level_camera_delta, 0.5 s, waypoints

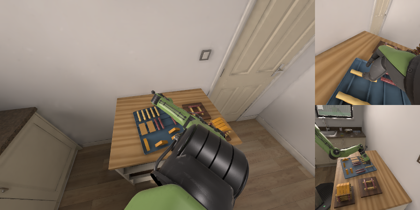R 71 646 620, -10 93 35, 94 -3 35, 12, tips 15 28 125, 15 66 125, 6 43 74, -10 40 66. Base. Head -52 46. Camera 716, 0 72 69, 100 0 0

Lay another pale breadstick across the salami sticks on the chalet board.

R502549500497500502499t500500500i500500500m500500500r500500500 B500500500
